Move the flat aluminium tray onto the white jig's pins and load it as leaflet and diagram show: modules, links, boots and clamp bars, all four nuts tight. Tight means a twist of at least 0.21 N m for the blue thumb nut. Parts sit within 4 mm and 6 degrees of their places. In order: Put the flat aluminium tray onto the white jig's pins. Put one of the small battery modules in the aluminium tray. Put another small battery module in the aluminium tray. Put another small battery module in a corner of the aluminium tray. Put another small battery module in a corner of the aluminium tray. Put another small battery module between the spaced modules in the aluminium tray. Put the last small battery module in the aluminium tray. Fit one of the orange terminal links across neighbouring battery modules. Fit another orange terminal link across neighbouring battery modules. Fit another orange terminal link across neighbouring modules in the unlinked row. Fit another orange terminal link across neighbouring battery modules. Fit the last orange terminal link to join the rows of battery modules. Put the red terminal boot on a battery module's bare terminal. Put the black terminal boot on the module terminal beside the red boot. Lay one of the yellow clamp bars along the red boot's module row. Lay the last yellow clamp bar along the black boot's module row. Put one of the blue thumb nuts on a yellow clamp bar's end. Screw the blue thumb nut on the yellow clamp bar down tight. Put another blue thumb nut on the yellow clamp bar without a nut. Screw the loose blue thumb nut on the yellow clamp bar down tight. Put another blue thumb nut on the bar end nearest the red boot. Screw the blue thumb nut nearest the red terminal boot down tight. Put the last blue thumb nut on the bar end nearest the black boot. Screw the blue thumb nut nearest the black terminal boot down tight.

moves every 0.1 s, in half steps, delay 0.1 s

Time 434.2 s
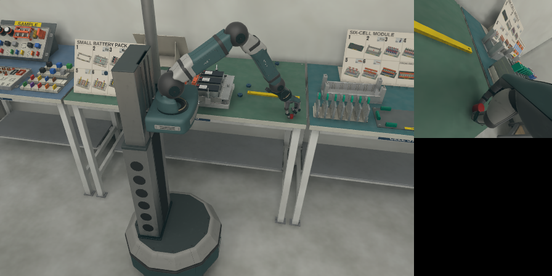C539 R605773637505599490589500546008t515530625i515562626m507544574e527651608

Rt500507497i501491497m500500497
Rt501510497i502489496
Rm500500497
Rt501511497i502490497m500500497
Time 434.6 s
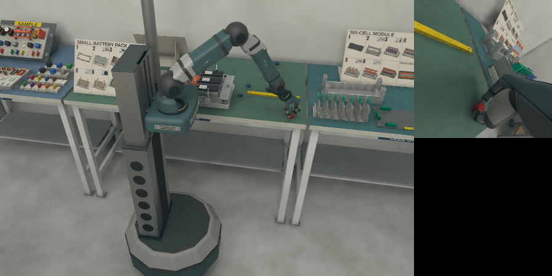C539 R605773637505599490589500546006t515531624i516560625m507544572e527651608

Ri501490497m500500497
Rm500500497
R497496500m500500497
R491474502
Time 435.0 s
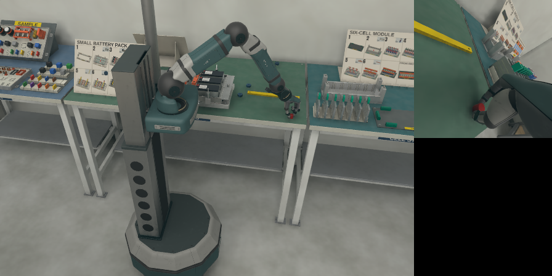C539 R605773637505599490589500546005t515531624i516560625m507544568e527650608

R480452510500496500500m500500497
R449454524500492500500
R422466538500488500500m500500497
R408474545500486500500
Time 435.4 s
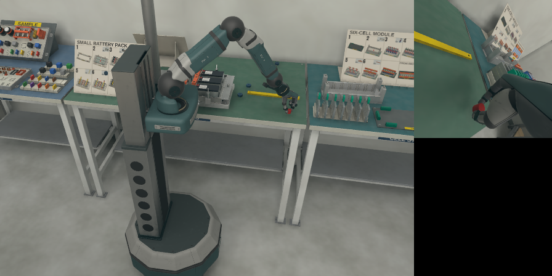C539 R597764641506599490587500550005t515531624i516560625m507544565e519641609

R405476547499484501500
R404476549500482503500
R404474549500482503500
R404476549501482501500
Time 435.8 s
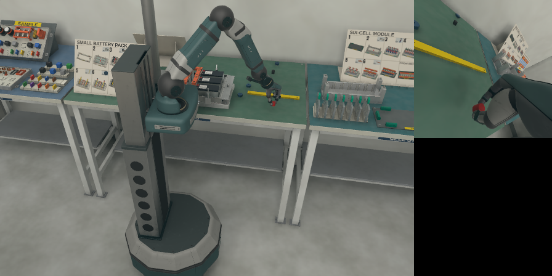C539 R577759650507599491580500560005t515531624i516560625m507544563e508632612

R404476549500480500500
R404476549499480501500
R404476549500480503500
R402476550501478501500
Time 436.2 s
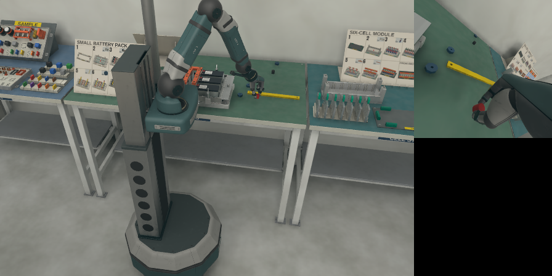C539 R557754660508599492570500572005t515531624i516560625m507544563e496625613

R402474550501476501500
R402474550500476503500
R401476551500476503500
R401476551501474501500
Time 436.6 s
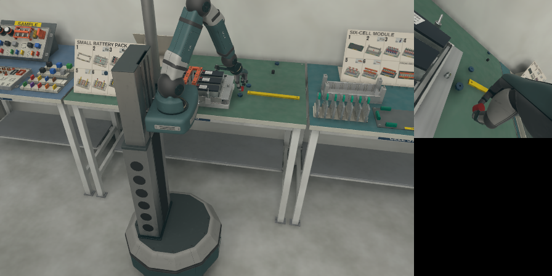C539 R537748670509599493556500583005t515531624i516560625m507544563e485620613

R400476550501474501500
R400476550501474501500
R401474551501474501500
R400474550499472501500
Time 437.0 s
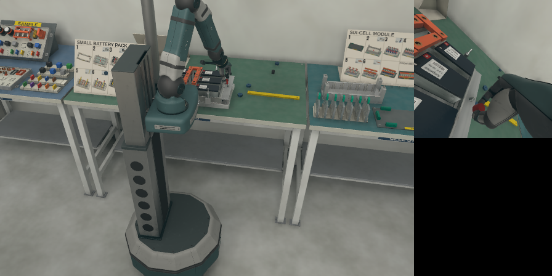C539 R516743680511599496539500592005t515531624i516560625m507544563e475617612

R400474550499472501500
R400476550501474501500
R397476550501474501500
R397474550500474503500
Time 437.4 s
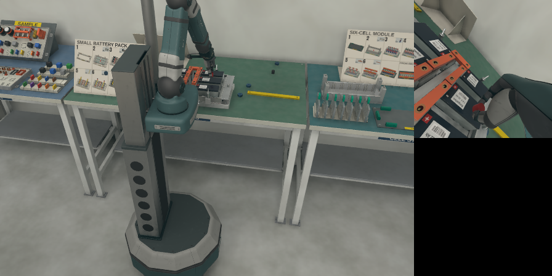C539 R499738689511599497522500597005t515531624i516560625m507544563e470616611

R397474550501474501500
R403476547501476501500
R408476545500478503500
R424482536499482501500
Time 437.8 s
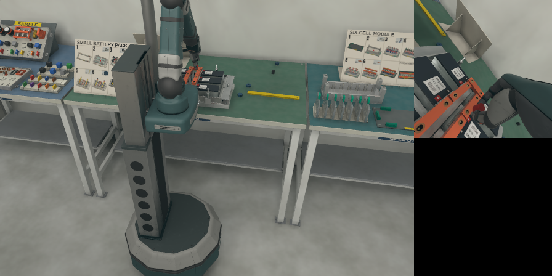C539 R477732700511599500502500600005t515531624i516560625m507544563e463615611

R444488524500488500500
R468492512501494501500
hold
hold
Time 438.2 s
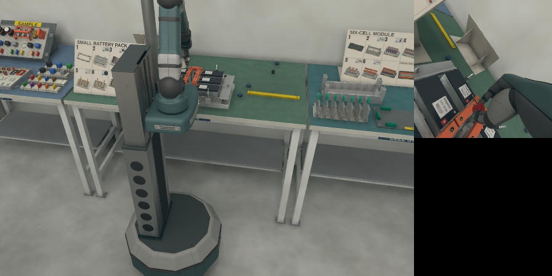C539 R468730704511599500494501600005t515531624i516560625m507544563e462616612

R496500501
hold
hold
hold
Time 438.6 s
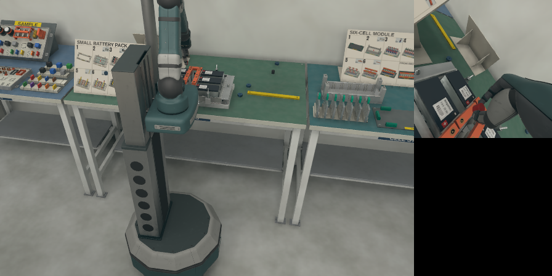C539 R467730704511599500494500600005t515531624i516560625m507544563e462616612

hold
R499500501
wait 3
B502500500
B510500500
B521500500
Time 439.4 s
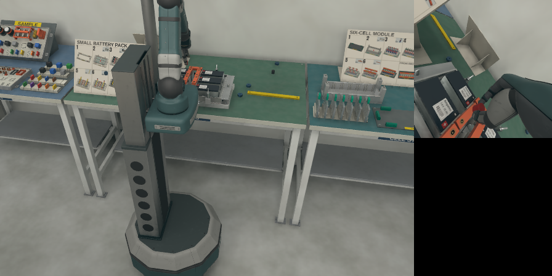C539 R467730704511599500494500600005t515531624i516560625m507544563e462616612

B531500500
B541500500
B549500500
B556500500
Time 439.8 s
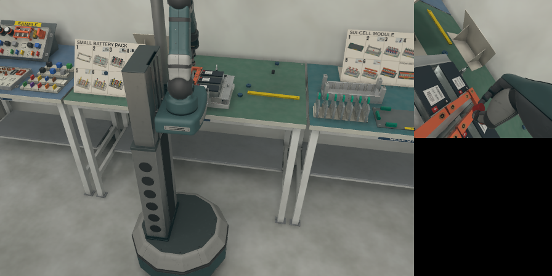C539 R479730703511599500494500600005t515531624i516560625m507544563e474616610

B561500500
B565500500
B567500500
B567500500
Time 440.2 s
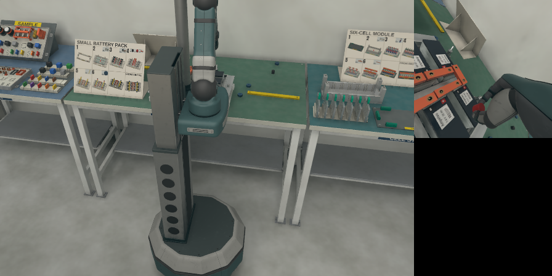C539 R505730699511599500494500600005t515531624i516560625m507544563e500616607

B565500500
B560500500
B554500500
B548500501
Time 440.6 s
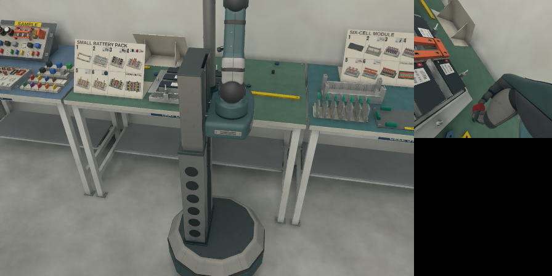C539 R536730694511599500494500600005t515531624i516560625m507544563e534616602

B540500501
B529500500
B518500500
B508500500
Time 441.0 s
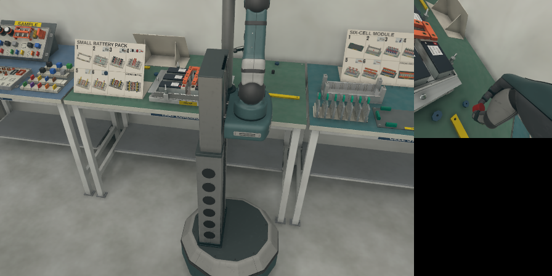C539 R552730692510599500494500600005t515531624i516560625m507544563e547616600

B502500505
B500500515
B499500527
B499500538
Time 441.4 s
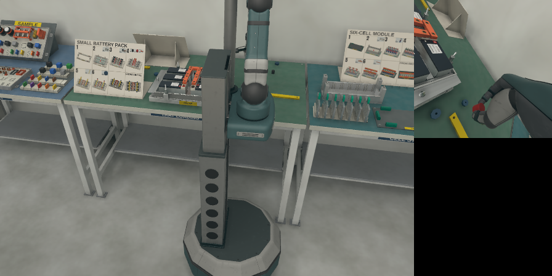C539 R549730693511599501491500600005t515531624i516560625m507544563e547616601

B500500549
R497500500 B500500558
B500500564
B500500570
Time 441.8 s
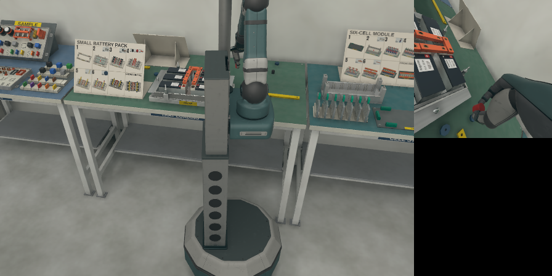C539 R533730694510599502478500597005t515531624i516560625m507544563e543616602

B500500575
Rt502511497m500501499 B500500578
B500500578
R499498498500498500500 B500500577
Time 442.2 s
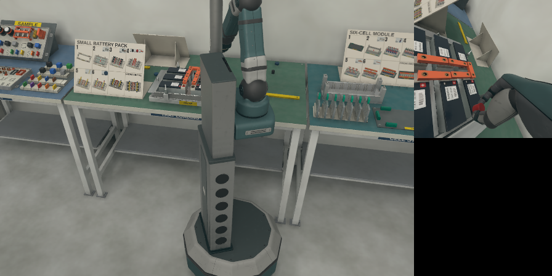C539 R506730692510599504457500590006t515532624i516560625m507544563e537616604

B500500574
B500500569
B500500563
B500500556
